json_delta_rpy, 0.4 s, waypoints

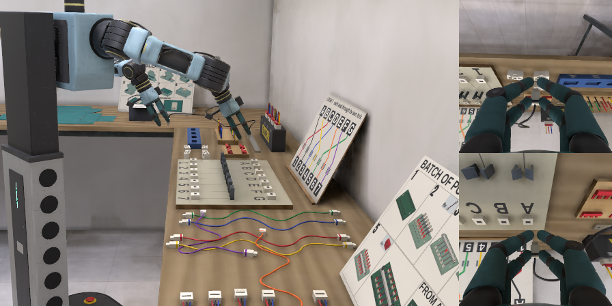R 558 -255 125, 41 -30 -86, 60 80 1, 4, tips 19 -10 131, 19 10 131, -19 12 131, -19 -13 132. L 436 62 134, 38 -30 -87, 61 79 0, 3, tips 19 9 131, 19 -10 131, -19 -13 132, -19 13 132. Base. Camera -784 -1591 509, 67 70 -24, 73 -69 3

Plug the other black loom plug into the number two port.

{"right": {"position": {"x": 5.0, "y": -26.7, "z": -36.0}, "rotation": {"roll": 0.4, "pitch": -0.4, "yaw": -1.4}, "thumb": {"thumb_x": 0.0, "thumb_y": 0.1, "thumb_z": 0.0}, "index": {"index_x": 0.0, "index_y": -0.6, "index_z": -0.1}, "middle": {"middle_x": 0.0, "middle_y": -36.2, "middle_z": -24.6}, "ring": {"ring_x": 0.0, "ring_y": 37.7, "ring_z": -24.6}}, "left": {"position": {"x": 3.4, "y": -19.7, "z": 0.0}, "rotation": {"roll": -0.6, "pitch": -1.0, "yaw": -0.9}, "thumb": {"thumb_x": 0.0, "thumb_y": -0.5, "thumb_z": 0.0}, "index": {"index_x": 0.0, "index_y": 0.2, "index_z": -0.1}, "middle": {"middle_x": 0.0, "middle_y": 37.0, "middle_z": -25.0}, "ring": {"ring_x": 0.0, "ring_y": -37.0, "ring_z": -25.0}}, "base": {"forward": -0.3, "left": 0.5, "turn_left": 0.1}}
